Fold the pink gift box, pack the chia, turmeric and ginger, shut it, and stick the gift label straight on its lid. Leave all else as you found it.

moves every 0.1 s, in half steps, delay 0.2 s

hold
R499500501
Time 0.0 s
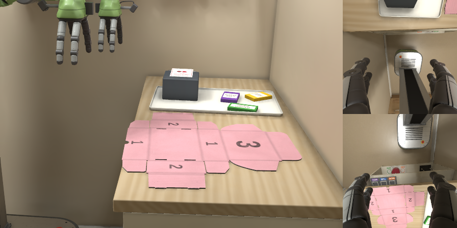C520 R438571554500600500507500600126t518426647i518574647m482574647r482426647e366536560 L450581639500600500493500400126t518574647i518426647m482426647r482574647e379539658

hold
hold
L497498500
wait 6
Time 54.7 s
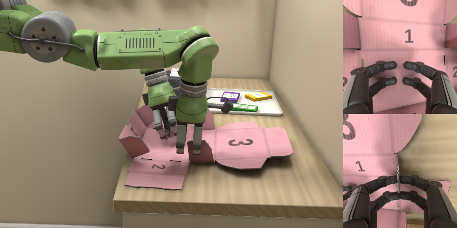C520 R513616501501599512491512401000t518491631i518505629m482506629r482495628e435551494 L505623537531592477484481403012t518514631i518486630m482487630r482514630e414565581

R481504512494500462500
R481504512494500462500
R479506511494500462500
R476510511496500466500
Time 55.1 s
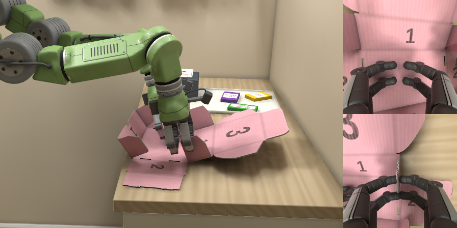C520 R510616502527596507493510401000t518492631i518506629m482506629r482495628e417563496 L505623537531592477484481403012t518514631i518486630m482486630r482514630e414565581

R471514508496498472500
R468518508498498485500
R468522508500498500500
R472526510502498513500i500476482
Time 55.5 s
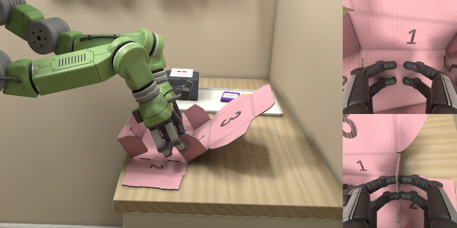C520 R507617503549587504494507400000t518492631i518506629m482506629r482495628e400571496 L505623537531592477484481403012t518514631i518486630m482486630r482514630e414565581

R476530508501498520500
R480534506501498523500i500477484 L493508507t500506500i500494500m500476509r500506500
R483538506502498524500 L485474513500500500500t500511500i500489500m500468507r500511500
R489534503502498521500 L475446521503498500500t500510500i500490500m500468504r500511500
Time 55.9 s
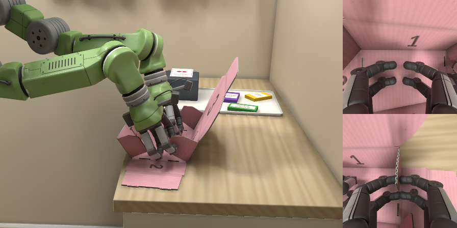C520 R501620504546589504494508400000t518492631i518506628m482506629r482495628e396572496 L504623537531592477484481403012t518514631i518486630m482486630r482514630e414565581

L467426527503498500500m500478499r500507500e471490514
R494512500 L462422533504498501500i500497500m500509495
L463428537509498503500m500519494
R494512500i500476482 L478444545511496502500m500518495
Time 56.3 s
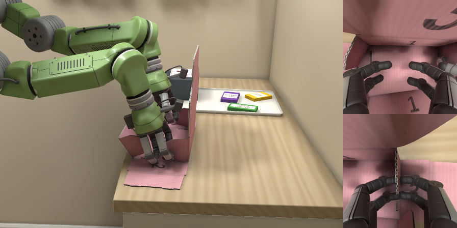C520 R499624504536593505494508400000t518492629i518507629m482505629r482495628e400571497 L500613540531593479485483403033t518525631i518476630m482454637r482524631e409563583

L496466557514496505500m500510497
L511488570517494505500m500504499
L526504578520492505500
L522510564517494505500
